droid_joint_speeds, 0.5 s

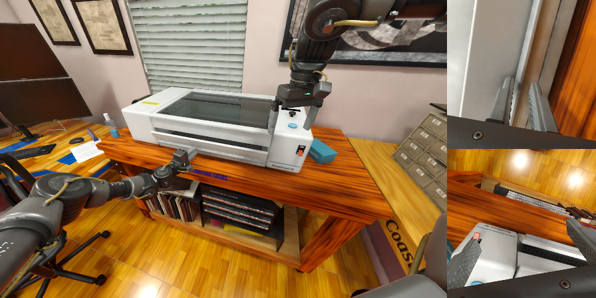R joints -33 147 56 102 -84 44 147, 470 -304 1271, 0 0 -100, 0 100 0, 110. L joints 79 12 -128 65 37 -17 -172, 762 -17 1015, 75 -66 -3, -3 1 -100, 20. Torso joints 778. Camera 134 -20 1488, 78 -19 -60, -24 -97 0

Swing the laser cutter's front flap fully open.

[0.00, 0.00, 0.00, 0.00, 0.00, 0.00, 0.00, 0.00, 0.00, 0.02, 0.00, 0.02, 0.01, 0.00, -0.01, 0.81, 0.000]
